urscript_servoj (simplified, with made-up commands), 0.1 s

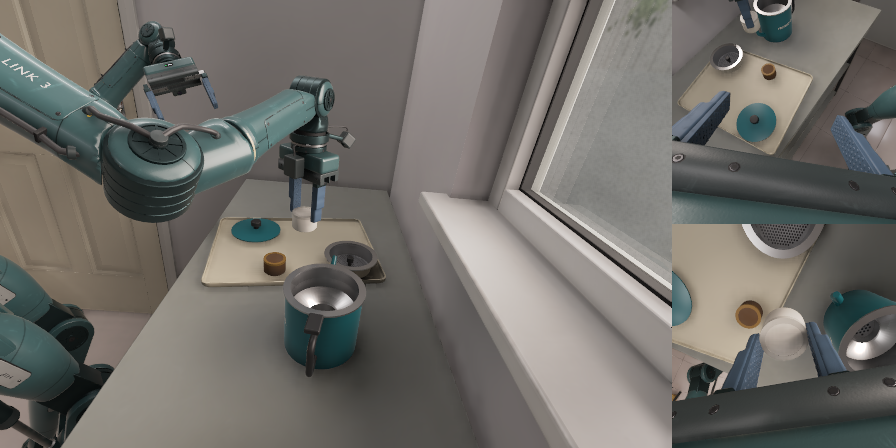R joints 44 46 -35 84 -123 103 16, 499 -366 918, 0 0 -100, 5 -100 0, 47. L joints 35 -2 -13 101 61 -110 113, 446 -10 1048, -6 -77 -64, -91 30 -27, 110. Torso joints 446. Base. Camera 102 -804 1200, 66 59 -46, 70 -71 9
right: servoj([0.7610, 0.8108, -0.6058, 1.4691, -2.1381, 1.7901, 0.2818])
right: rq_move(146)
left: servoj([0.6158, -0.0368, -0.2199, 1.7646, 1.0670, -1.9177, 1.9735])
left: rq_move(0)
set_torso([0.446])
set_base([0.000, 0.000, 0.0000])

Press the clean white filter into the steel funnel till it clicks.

right: servoj([0.6913, 0.8834, -0.5207, 1.4518, -2.1277, 1.7751, 0.3418])
right: rq_move(168)
